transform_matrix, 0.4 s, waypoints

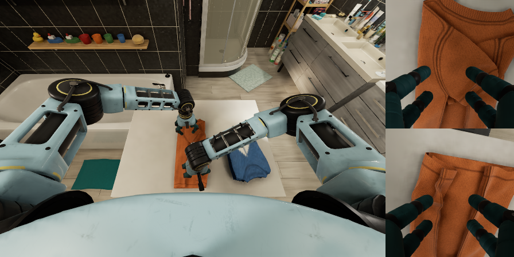R 245 -15 58, 1 0 -100, -19 98 0, 42, tips 19 -28 131, 19 31 131, -19 31 131, -19 -31 131. L 455 30 65, 0 -1 -100, 16 -99 1, 42, tips 18 27 131, 19 -31 132, -19 -30 131, -19 29 131. Base. Head 0 60. Camera 121 0 658, 50 0 -87, 0 -100 0
right matrix: -0.982 -0.187 0.011 0.245 -0.187 0.982 0.004 -0.015 -0.012 0.002 -1.000 0.058; gripper: 0.042; thumb: 0.019 -0.028 0.131; index: 0.019 0.031 0.131; middle: -0.019 0.031 0.131; ring: -0.019 -0.031 0.131
left matrix: 0.987 0.158 -0.003 0.455 0.158 -0.987 -0.010 0.030 -0.004 0.009 -1.000 0.065; gripper: 0.042; thumb: 0.018 0.027 0.131; index: 0.019 -0.031 0.132; middle: -0.019 -0.030 0.131; ring: -0.019 0.029 0.131
base: 0.000 0.000 0.000
head: -0.001 1.048

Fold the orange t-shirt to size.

right matrix: -0.884 -0.467 0.023 0.237 -0.467 0.884 0.020 -0.041 -0.030 0.007 -1.000 0.068; gripper: 0.018; thumb: 0.019 -0.015 0.128; index: 0.019 0.010 0.127; middle: -0.019 0.010 0.127; ring: -0.019 -0.010 0.127
left matrix: 0.924 0.381 -0.027 0.405 0.381 -0.924 -0.007 0.060 -0.027 -0.004 -1.000 0.075; gripper: 0.019; thumb: 0.018 0.015 0.128; index: 0.019 -0.011 0.127; middle: -0.019 -0.011 0.126; ring: -0.019 0.011 0.126
